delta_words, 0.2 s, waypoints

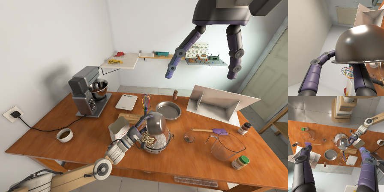R 134 112 230, 0 100 0, -100 0 3, 126, tips 0 -74 146, 0 74 147. L 38 425 365, 71 -30 63, 33 94 8, 0, tips 0 7 144, 0 -5 145. Base. Head 1 38. Camera 725, 0 62 79, 100 0 0

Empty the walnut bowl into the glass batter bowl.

R right 0 tipaway 0i500500500 L left 14 down 6 away 2 tipnear 2 ccw 3 tipright 8t500474484i500537472 B500500500
